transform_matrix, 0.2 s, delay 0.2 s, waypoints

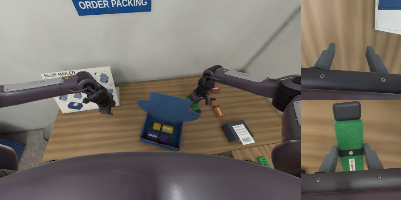R 526 -308 83, 0 0 -100, -28 96 0, 47. L 448 240 143, 16 -1 -99, 99 -4 16, 58. Base. Head 0 57. Camera 126 0 755, 54 0 -84, 0 -100 0
right matrix: -0.961 -0.277 -0.001 0.526 -0.277 0.961 0.002 -0.308 0.000 0.002 -1.000 0.083; gripper: 0.047
left matrix: 0.043 0.987 0.157 0.448 0.999 -0.042 -0.012 0.240 -0.005 0.158 -0.988 0.143; gripper: 0.058
base: 0.000 0.000 0.000
head: 0.001 1.002

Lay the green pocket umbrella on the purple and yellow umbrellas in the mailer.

right matrix: -0.961 -0.277 0.004 0.526 -0.277 0.961 0.004 -0.299 -0.005 0.003 -1.000 0.083; gripper: 0.037
left matrix: 0.044 0.986 0.158 0.448 0.999 -0.043 -0.011 0.239 -0.004 0.158 -0.987 0.143
